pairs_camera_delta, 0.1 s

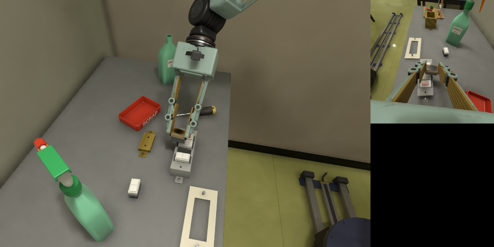R -16 11 660, -24 97 6, -95 -25 17, 42. Base. Camera 631, 5 -67 -74

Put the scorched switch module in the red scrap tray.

position x=-32 y=-34 z=+21 rotation rx=-0.7 ry=+9.1 rz=+10.7 grip=-10
